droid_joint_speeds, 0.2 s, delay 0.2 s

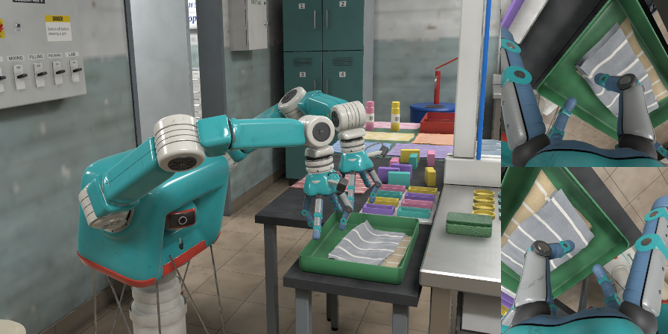R joints 134 42 -106 69 -57 80 43, 591 -117 93, 15 2 -99, -99 -7 -15, 40, tips 0 -27 123, 95 0 110, 0 27 123, -92 0 113. L joints 133 37 -105 63 -57 83 51, 599 95 94, 16 1 -99, 99 6 16, 40, tips 0 27 123, 96 0 108, 0 -27 123, -96 0 108. Torso joints 189. Base. Camera 973 -1194 509, -46 86 -24, 89 46 -3

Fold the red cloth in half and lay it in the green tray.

[0.00, 0.00, 0.00, 0.00, 0.00, 0.01, 0.00, 0.67, 0.000, 0.000, 0.000, 0.000, 0.000, 0.000, 0.000, 0.000, 0.000, 0.000, 0.000, 0.000, 0.00, 0.00, 0.00, 0.00, 0.00, 0.00, 0.00, 0.66, 0.000, 0.000, 0.000, 0.000, 0.000, 0.000, 0.000, 0.000, 0.000, 0.000, 0.000, 0.000, 0.000, 0.000, 0.000, 0.00]
